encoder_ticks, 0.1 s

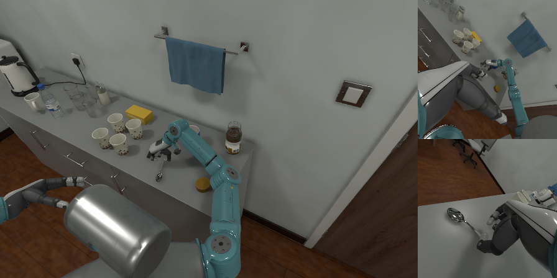R joints 92 24 -48 72 83 -85 -32, 662 -111 35, -1 1 -100, 32 95 0, 13, tips 17 28 107, 18 67 108, 6 44 74. L joints 107 60 -20 135 115 -77 129, 366 111 335, -15 -96 -25, -90 3 43, 96, tips 15 12 123, 21 -106 124, 4 -106 125. Torso joints 99. Camera -50 -167 857, 68 -17 -71, -27 -96 -3
3099,2321,1499,2864,2990,1086,1682,13,17,28,107,18,67,108,6,44,74,3262,2727,1816,3584,3355,1174,3520,96,15,12,123,21,-106,124,4,-106,125,99

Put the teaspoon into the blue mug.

3065,2329,1508,2871,2991,1116,1659,11,17,29,106,17,66,108,6,43,74,3263,2726,1814,3584,3354,1174,3520,96,15,12,123,21,-106,124,4,-106,125,99
